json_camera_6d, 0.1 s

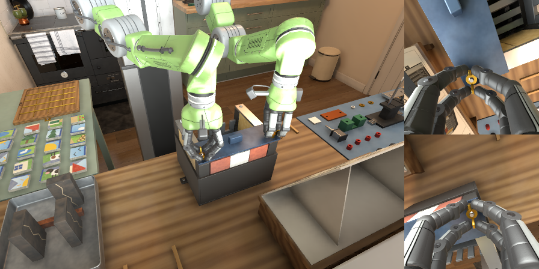R 0 44 612, 1 77 63, -100 4 -4, 3, tips 18 -12 147, 18 7 147, -18 13 147, -18 -7 147. L 203 -11 676, 1 77 64, 5 -64 76, 2, tips 18 6 147, 18 -12 147, -18 -7 147, -18 12 147. Base. Camera 631, -1 -77 -64
{"right": {"position": [0.000, 0.044, 0.612], "rotation": [0.058, 0.634, -0.771, -0.998, 0.041, -0.041], "gripper": 0.003, "thumb": [0.018, -0.012, 0.147], "index": [0.018, 0.007, 0.147], "middle": [-0.018, 0.013, 0.147], "ring": [-0.018, -0.007, 0.147]}, "left": {"position": [0.203, -0.011, 0.676], "rotation": [-0.999, -0.026, 0.044, 0.050, -0.643, 0.765], "gripper": 0.002, "thumb": [0.018, 0.006, 0.147], "index": [0.018, -0.012, 0.147], "middle": [-0.018, -0.007, 0.147], "ring": [-0.018, 0.012, 0.147]}, "base": [0.000, 0.000, 0.000]}

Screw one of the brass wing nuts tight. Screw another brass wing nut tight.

{"right": {"position": [0.000, 0.045, 0.612], "rotation": [-0.456, 0.570, -0.683, -0.890, -0.289, 0.353], "gripper": 0.000, "thumb": [0.018, 0.013, 0.134], "index": [0.018, -0.022, 0.127], "middle": [-0.018, -0.020, 0.128], "ring": [-0.018, 0.022, 0.127]}, "left": {"position": [0.202, -0.011, 0.676], "rotation": [-0.835, -0.348, 0.426, 0.550, -0.543, 0.635], "gripper": 0.001, "thumb": [0.018, -0.014, 0.134], "index": [0.018, 0.025, 0.125], "middle": [-0.018, 0.023, 0.127], "ring": [-0.018, -0.023, 0.126]}, "base": [0.000, 0.000, 0.000]}
